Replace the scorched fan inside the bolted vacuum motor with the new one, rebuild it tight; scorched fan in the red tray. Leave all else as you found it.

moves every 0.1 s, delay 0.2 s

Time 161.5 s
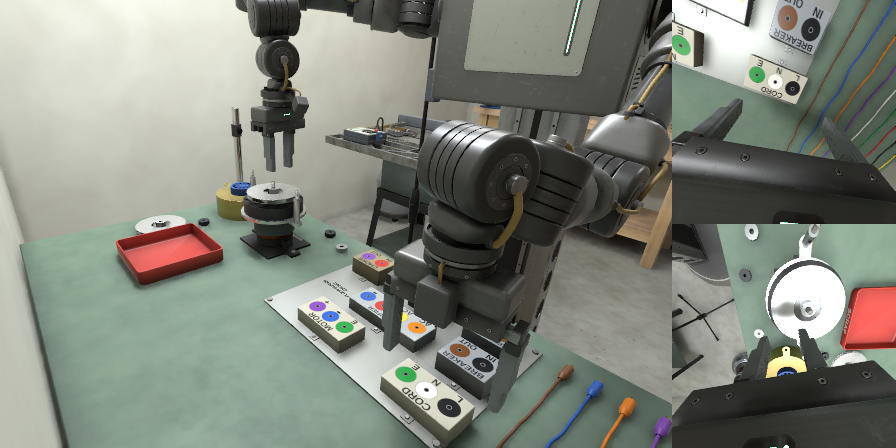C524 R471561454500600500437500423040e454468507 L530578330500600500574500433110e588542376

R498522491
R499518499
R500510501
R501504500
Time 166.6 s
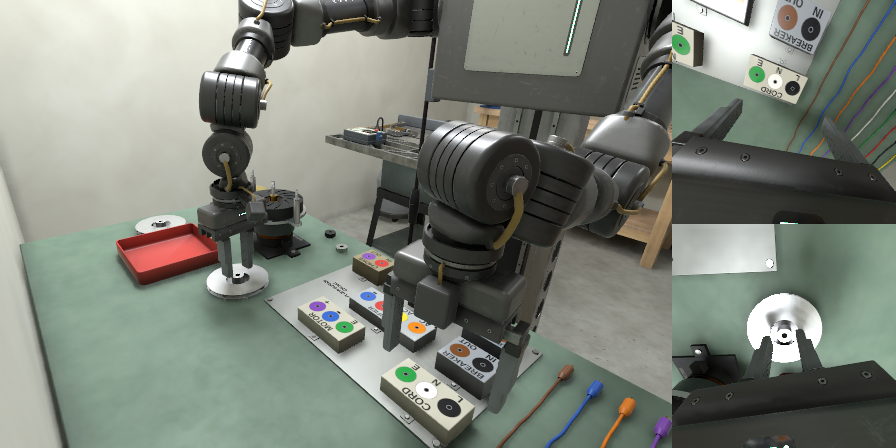C524 R459590407500600500437500423033e466488459 L529578330500600500574500433110e588542376

R509456534
R511459540
R512464543e487473544
R513468546e489476547
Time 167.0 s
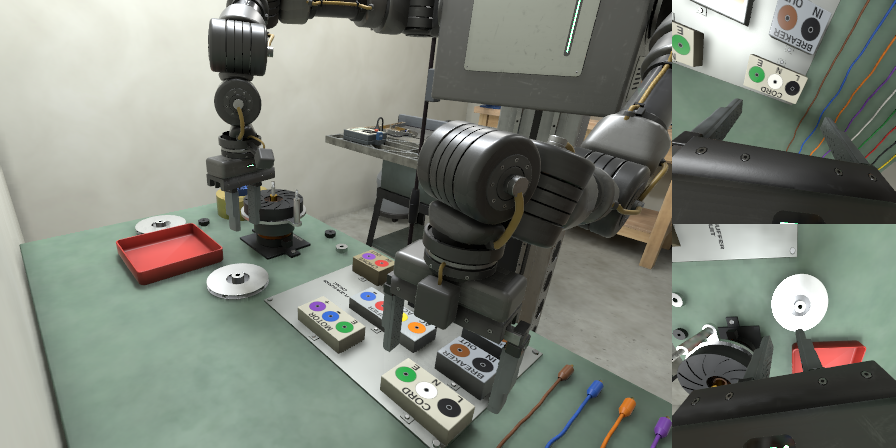C524 R463572420499600500437499423033e459475475 L530578330500600500574500433110e588542376

R513475548e492481546
R513483549
R512496543
R508510529
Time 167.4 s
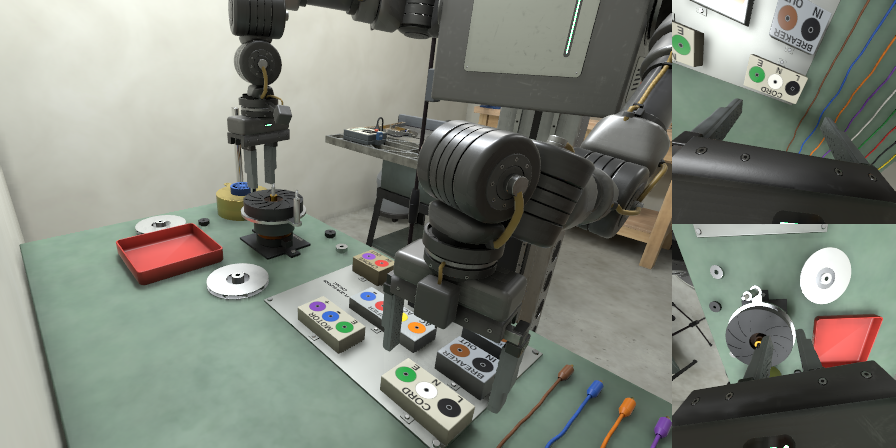C524 R468561440499600500437499423033e455467494 L530578330500600500574500433110e588542376

R504522515
R502529505
R501527500
R501518500
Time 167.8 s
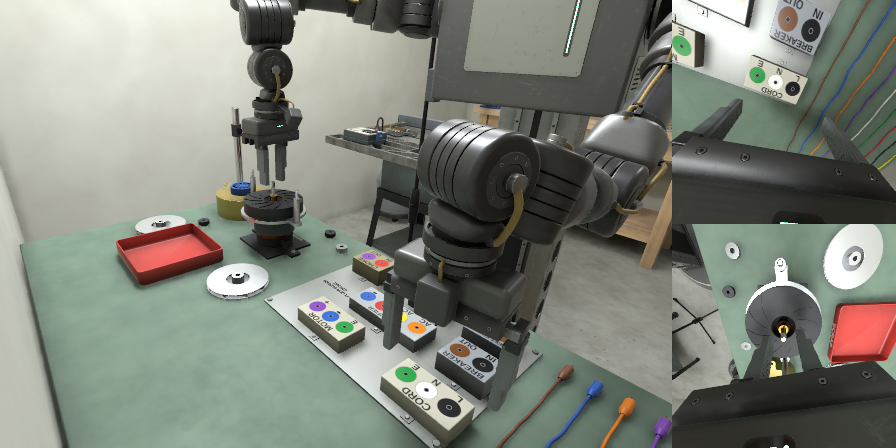C524 R470568448500600500437500423033e454472500 L530578330500600500574500433110e588542376

R500509501
hold
hold
R500500499
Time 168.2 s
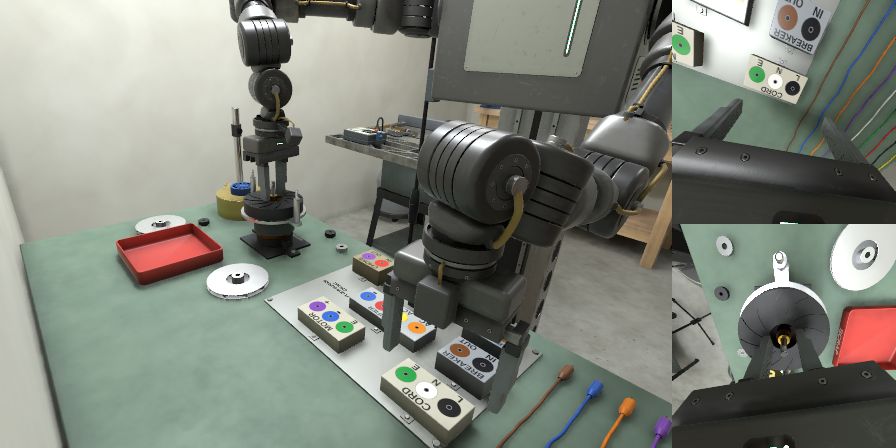C524 R470573448500600500437500423033e454475499 L530578330500600500574500433110e588542376

hold
R501500500500500500467
hold
hold
